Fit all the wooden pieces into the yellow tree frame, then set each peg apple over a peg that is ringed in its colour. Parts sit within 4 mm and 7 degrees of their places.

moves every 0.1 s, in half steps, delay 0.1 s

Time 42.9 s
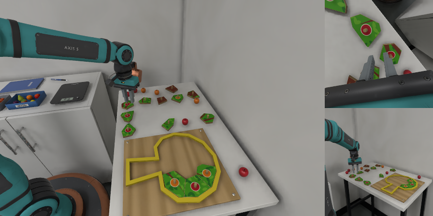C537 R454611411500600499406501534022

R477500525
hold
hold
R498498501
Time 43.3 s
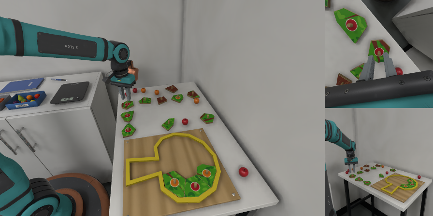C537 R451612416500600500406500534022

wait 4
R501498497
hold
hold
hold
R497508497
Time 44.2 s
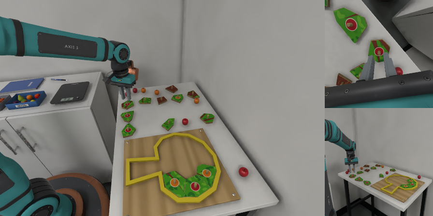C537 R451612416500600500406500534022

R497516497
R497528497
R499534498
R499532498
